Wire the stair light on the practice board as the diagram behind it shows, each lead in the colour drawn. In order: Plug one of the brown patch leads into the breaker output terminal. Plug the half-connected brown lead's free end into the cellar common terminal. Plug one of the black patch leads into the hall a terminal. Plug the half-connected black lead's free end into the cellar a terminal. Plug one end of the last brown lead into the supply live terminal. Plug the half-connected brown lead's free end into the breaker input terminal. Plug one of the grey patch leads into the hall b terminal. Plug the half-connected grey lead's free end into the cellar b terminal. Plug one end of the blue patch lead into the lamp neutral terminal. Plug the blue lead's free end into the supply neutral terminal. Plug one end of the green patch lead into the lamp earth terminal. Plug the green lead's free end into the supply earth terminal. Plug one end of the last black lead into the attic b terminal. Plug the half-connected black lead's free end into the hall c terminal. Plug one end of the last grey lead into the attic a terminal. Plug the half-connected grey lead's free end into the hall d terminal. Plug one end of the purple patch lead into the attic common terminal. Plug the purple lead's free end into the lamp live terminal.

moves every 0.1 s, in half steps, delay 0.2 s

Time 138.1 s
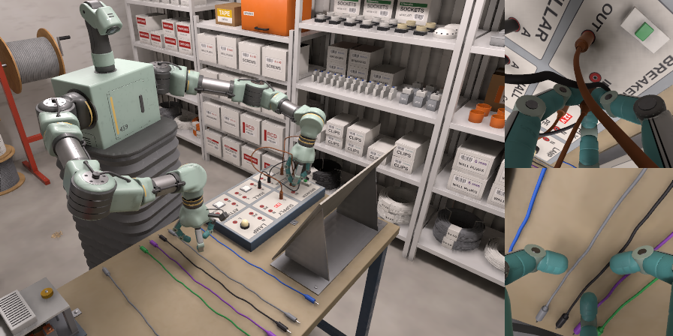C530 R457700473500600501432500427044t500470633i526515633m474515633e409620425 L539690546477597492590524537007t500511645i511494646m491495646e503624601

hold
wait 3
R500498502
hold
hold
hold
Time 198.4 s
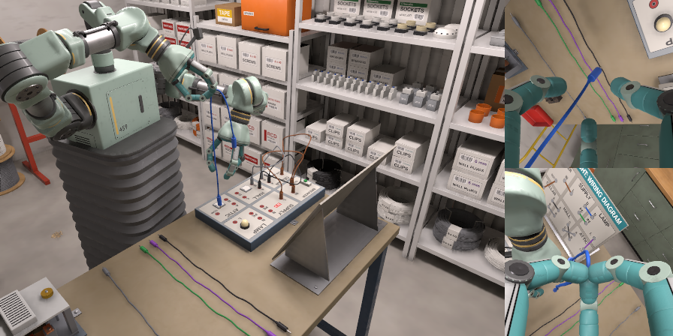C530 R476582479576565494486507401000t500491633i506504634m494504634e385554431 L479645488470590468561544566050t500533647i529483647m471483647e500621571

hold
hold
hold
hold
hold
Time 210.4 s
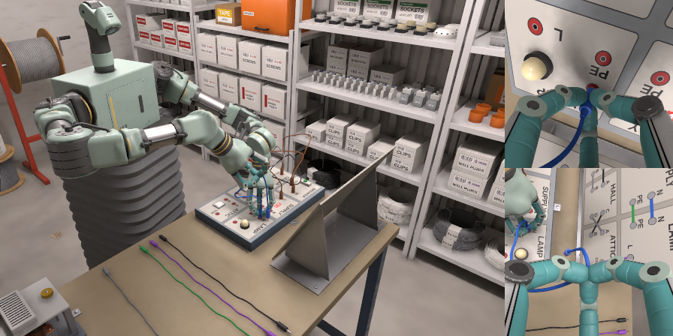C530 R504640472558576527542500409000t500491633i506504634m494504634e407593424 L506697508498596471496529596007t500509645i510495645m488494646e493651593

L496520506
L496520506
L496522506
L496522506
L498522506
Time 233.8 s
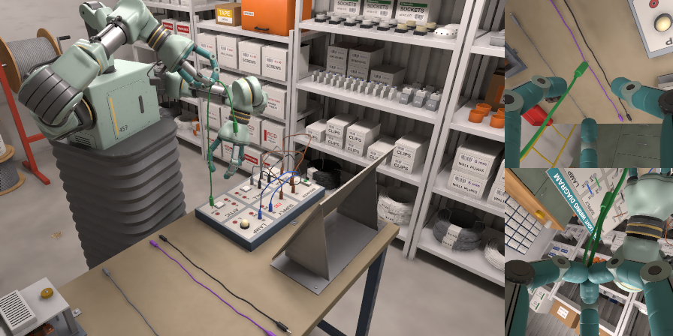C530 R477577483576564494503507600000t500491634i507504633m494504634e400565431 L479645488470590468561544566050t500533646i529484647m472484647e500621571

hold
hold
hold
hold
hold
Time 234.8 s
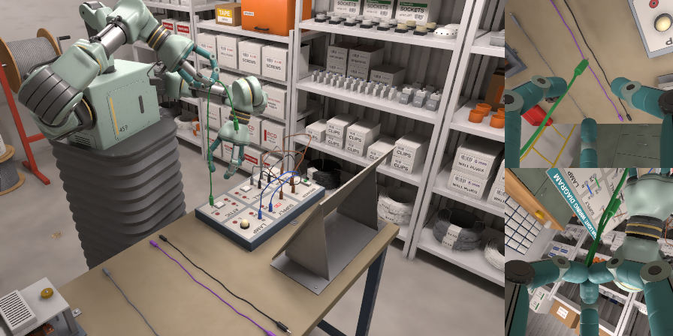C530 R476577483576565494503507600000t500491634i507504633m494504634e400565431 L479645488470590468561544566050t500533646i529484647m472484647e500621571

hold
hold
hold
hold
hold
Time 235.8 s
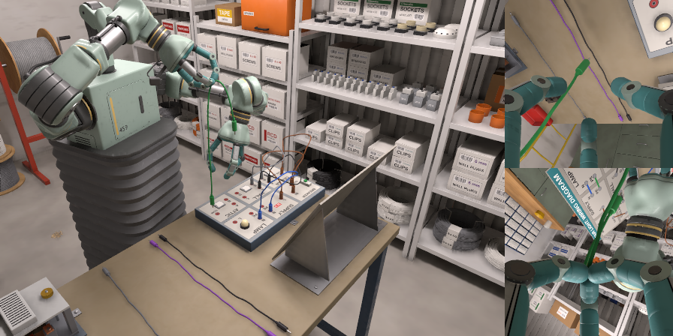C530 R476577483576565494503507600000t500491634i507504633m494504634e400565431 L479645488470590468561544566050t500533646i529484647m472484647e500621571

hold
hold
hold
hold
hold
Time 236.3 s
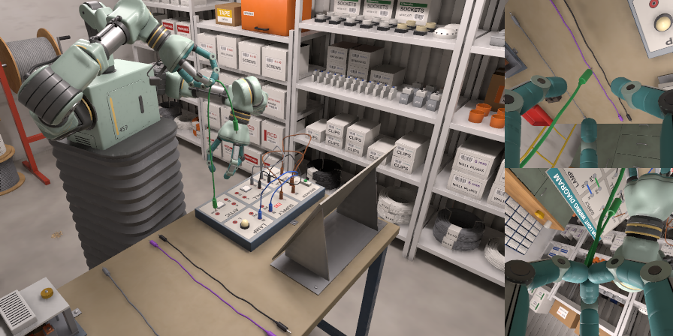C530 R476577483576565494503507600000t500491634i507504633m494504634e400565431 L479645488470590468561544566050t500533646i529484647m472484647e500621571

hold
hold
hold
hold
hold
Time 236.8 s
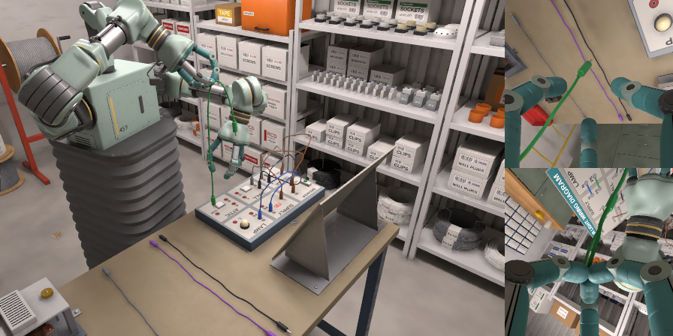C530 R476577483576565494503507600000t500491634i507504633m494504634e400565431 L479645488470590468561544566050t500533646i529484647m472484647e500621571

hold
hold
hold
hold
hold
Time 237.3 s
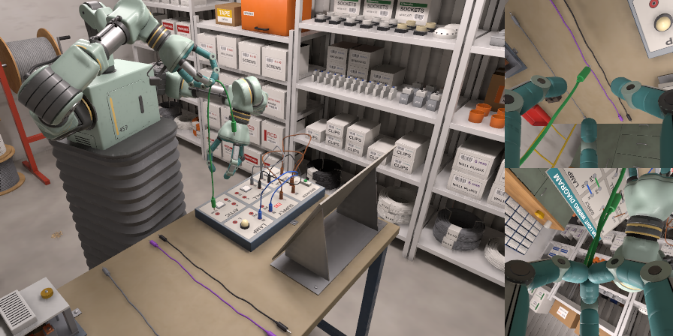C530 R476577483576565494503507600000t500491634i507504633m494504634e400565431 L479645488470590468561544566050t500533646i529484647m472484647e500621571

hold
hold
hold
hold
hold
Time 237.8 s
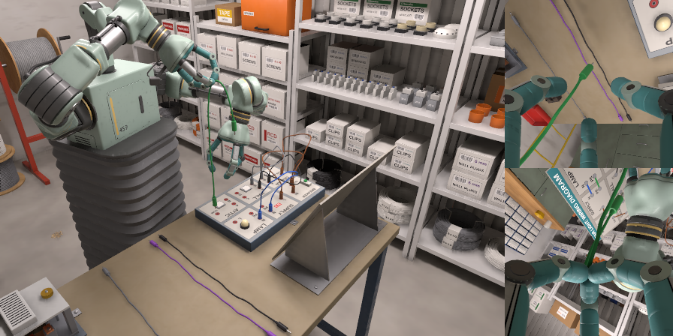C530 R476577483576565494503507600000t500491634i507504633m494504634e400565431 L479645488470590468561544566050t500533646i529484647m472484647e500621571

hold
hold
hold
hold
hold
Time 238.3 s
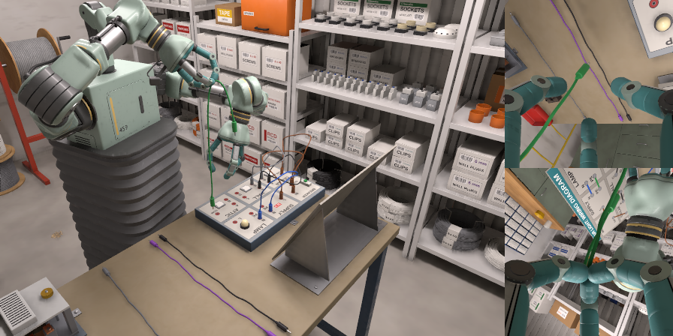C530 R476577483576565494503507600000t500491634i507504633m494504634e400565431 L479645488470590468561544566050t500533646i529484647m472484647e500621571

hold
hold
hold
hold
hold
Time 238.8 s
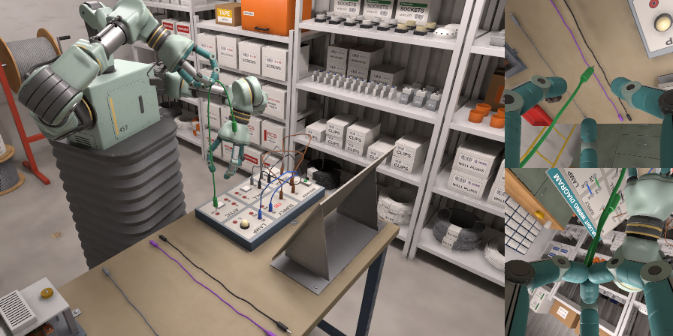C530 R476577483576565494503507600000t500491634i507504633m494504634e400565431 L479645488470590468561544566050t500533646i529484647m472484647e500621571

hold
hold
hold
hold
hold
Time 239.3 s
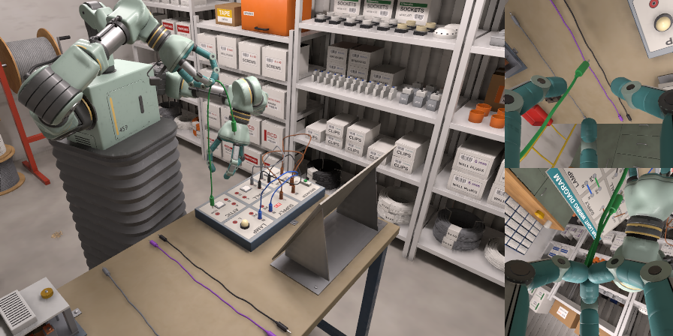C530 R476577483576565494503507600000t500491634i507504633m494504634e400565431 L479645488470590468561544566050t500533646i529484647m472484647e500621571

hold
hold
hold
hold
hold
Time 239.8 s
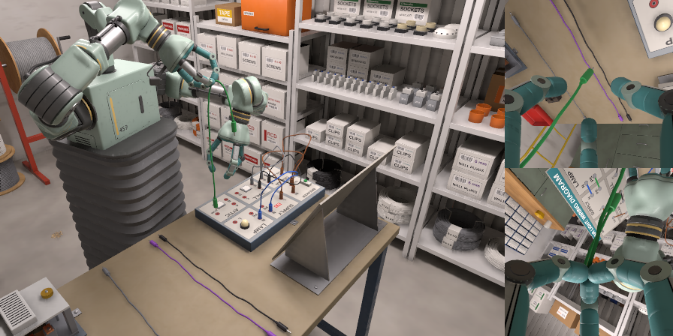C530 R476577483576565494503507600000t500491634i507504633m494504634e400565431 L479645488470590468561544566050t500533646i529484647m472484647e500621571

hold
hold
hold
hold
hold
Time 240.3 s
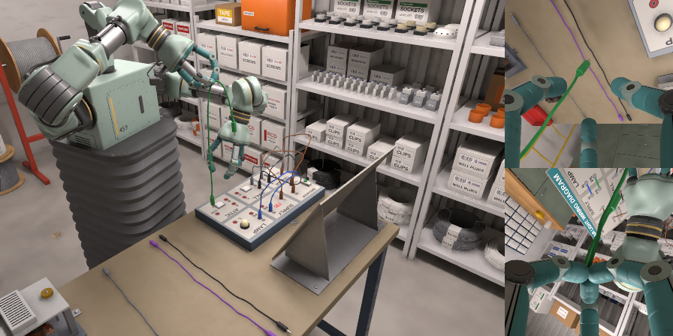C530 R476577483576565494503507600000t500491634i507504633m494504634e400565431 L479645488470590468561544566050t500533646i529484647m472484647e500621571

hold
L492510494t500494500i494504500m506503500
L483524483t500488500i489506500m511506500
L473542471t500488500i489506500
L468554464t500498500i497502499m503502499
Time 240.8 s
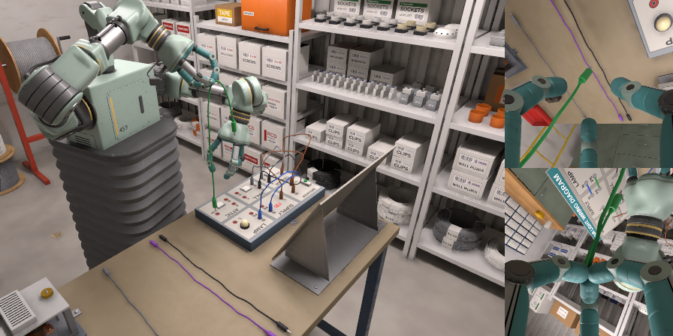C530 R476577483576565494503507600000t500491634i507504633m494504634e400565431 L479645488470590468561544566047t500532646i528484647m473484647e500621571

L468564466t500495498i493504497m507504497
L470564469t500499500i498501500m501501500e477550473
L477552479t500495499i495503499m505503499e479542479
L483536489t500494498i493504497m507504497
L492518496t500499501i500500501m500500501
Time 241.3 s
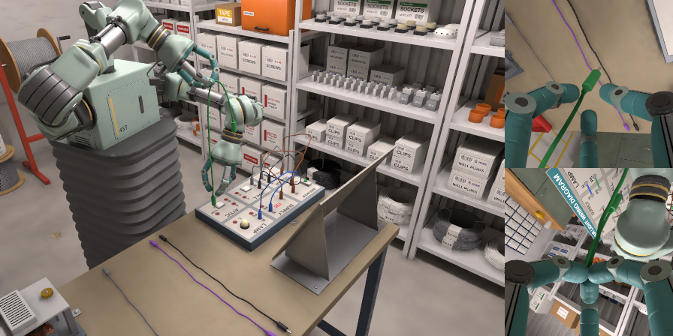C530 R476577483576565494503506600000t500491634i507504633m494504634e400565431 L473658480470590468561544566023t500520646i516491645m484491645e496630564

Lt500500501i499500500m500500501
L498500502t500498499i496502498m503502499
Lt500501500i502499501m498499501
hold
Li505497503
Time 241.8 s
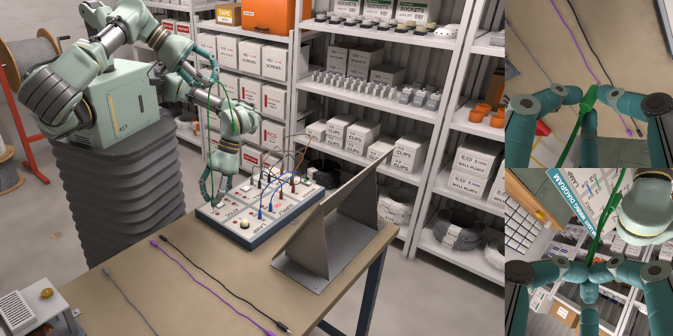C530 R476577483576565494503506600000t500491634i507504633m494504634e400564431 L471663478470590468561544566015t500517646i512493645m487492645e494634563

Lt500501501i502499501
hold
hold
L498496500t500496500i496502500m503502500
L496496498t500495500i495503500m504502500
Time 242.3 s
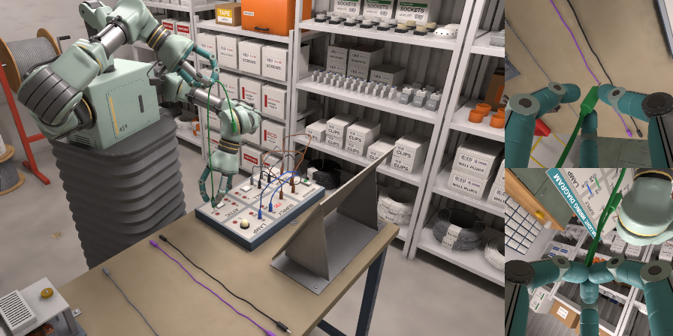C530 R476577483576565494503506600000t500491634i507504633m494504634e400564431 L471663478470590468561544566021t500519647i516491647m484491646e494634563

L496496496t500495500m504502500
Lt500495500i495503500m504502500
Lt500495500i499501500m501500500
Lt500496498i494504497m506503497
Lt500490493i484509489m515509490
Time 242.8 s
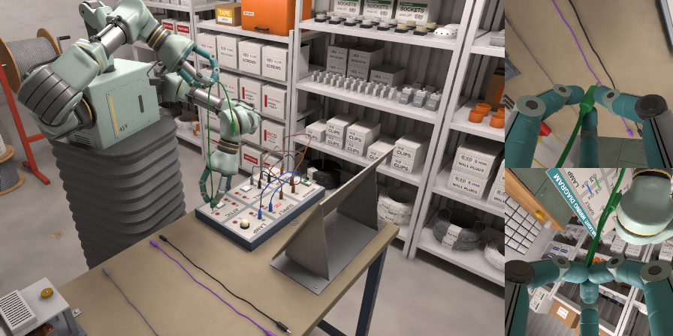C530 R476577483576565494503506600000t500491634i507504633m494504634e400564431 L471663477470590468561544566012t500513647i512493647m487493647e494633562

Lt500483489i476514482m523514483
Lt500482489i475514482m524514483
Li476513483
Li476512483m524512484
hold
